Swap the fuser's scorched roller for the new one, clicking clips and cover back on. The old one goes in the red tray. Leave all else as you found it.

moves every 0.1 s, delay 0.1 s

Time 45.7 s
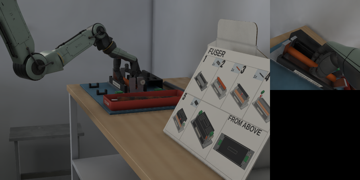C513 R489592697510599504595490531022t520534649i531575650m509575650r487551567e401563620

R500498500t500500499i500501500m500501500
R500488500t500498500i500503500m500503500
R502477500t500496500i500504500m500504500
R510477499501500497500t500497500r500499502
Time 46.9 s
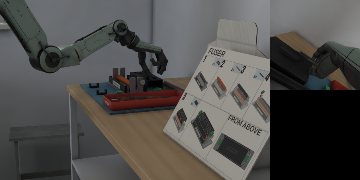C513 R523582694523597508592476531029t520532649i531580650m509580650r487548579e418555625

R539504499497500508500
R533506499498500508500
R523512499498500505500
R513517498499500502500
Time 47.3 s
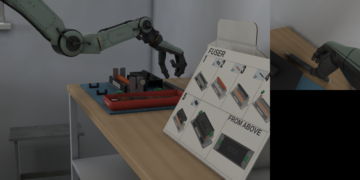C513 R541584693510599504594489532029t520532648i531580650m509580650r487548580e436541631

R504512499500500501500
R500504500
hold
hold
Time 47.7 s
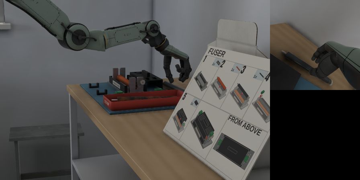C513 R544589693508600503594492532029t520532648i531580650m509580650r487548580e439537632

R500507500t500498500i500502499m500502499
R499514500t500496500i500504499m500504499
R499517500m500504500
R499517500
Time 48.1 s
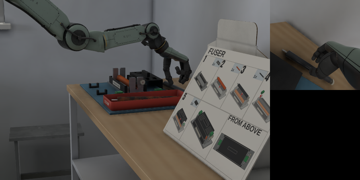C513 R544592693508600503594492532033t520530649i531582649m509582649r487548580e439538632

R500514500
R500510500
R500505500
hold
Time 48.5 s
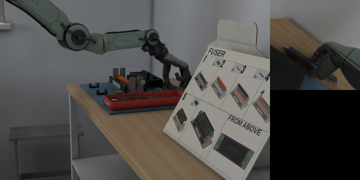C513 R544598693508600503594492532037t519528649i531584649m509585650r487548580e439537632

hold
Rt500504500i500498500m500497500
Rt500505500i500497500m500495500
Rt500505500m500495500
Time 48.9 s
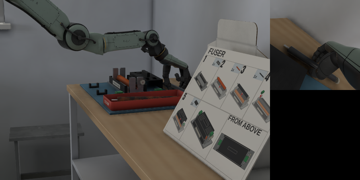C513 R544599693508600503594492532032t520531649i531582649m509582650r487548580e439538632

Rt500504500i500497500m500495500
Rt500504500i500497500m500495500
Ri500497500m500495500
Rt500499500i500497501m499500500
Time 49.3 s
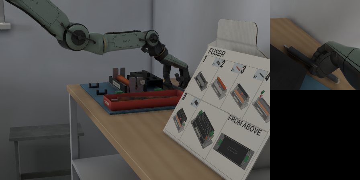C513 R544599693508600503594491532025t520534649i531579649m509577650r487548580e439538632

Ri500497501
Ri499495500
Ri499493500
Rt500508499i499496499m500496499r500500499
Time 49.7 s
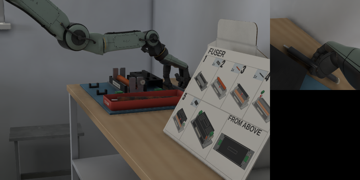C513 R544599693508600503594491532024t519533649i531575651m508578650r487548580e439538632

Rt502522494i499491497m500490496r500500497
Rt504534487i498485493m500485493r500500496
Rt504536486i497483493m499484493r500500496
R500493500i497481493m499483493r500500497
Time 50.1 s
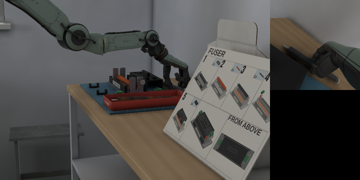C513 R544599693508600503594492532020t520536648i531575650m508575649r487548576e439538632

R500482500r500500497
R497468500r500500497
R491456500500500499500r500501497
R481456501r500501497
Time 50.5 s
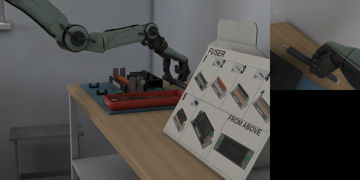C513 R543589693509600503594491532020t519536648i531574650m508575649r487548572e438539631

R470465502
R461475503500500500500i497482494r500501497
R454486503501500500500
R448495503500500500500
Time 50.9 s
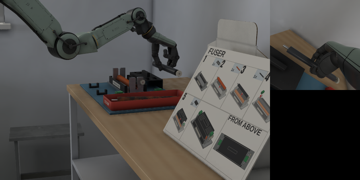C513 R529574694510599504594489531020t519536648i531574650m508575649r487550569e430546630

R445499503500500499500i497482493r500502499
R445500504
R446500503500500500500
R450500503500500500500
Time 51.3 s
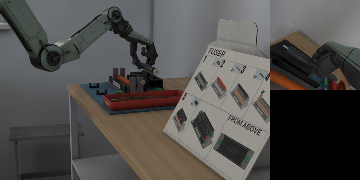C513 R505574696513599505594486531019t519536648i531574650m508575649r487552567e415556627

R460501502
R473501502
R487500501
hold
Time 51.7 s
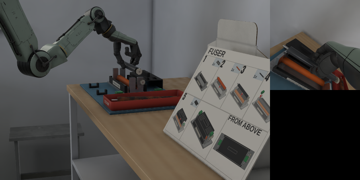C513 R489574697513599505594486531019t519536648i531574650m508575649r487552567e404561624

R500500500500500500500t505536486
hold
hold
R500503500499501500500
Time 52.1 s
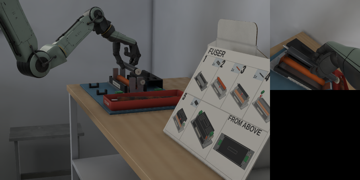C513 R489574697513599505594486531019t519536649i531574650m508575649r487552567e404561624

R500508500499502500500
R500510501499502500500
R500511501
R500512500
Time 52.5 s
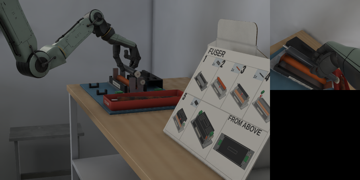C513 R489578697513599503595487529019t520536649i531574650m508575649r487552567e403562624

R499511499
R499506500
hold
R500500500
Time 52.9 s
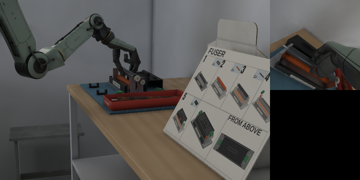C513 R489582697513599503595486529019t520536649i531574650m508575649r487552567e402562623

hold
R500500499
R500505499
R500510499
R500510499
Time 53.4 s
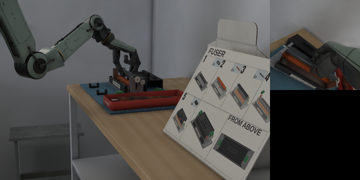C513 R489583697513599503595487529019t520536649i531574650m508575649r487552567e402562622

R500508500
R500504500
R500501500
hold
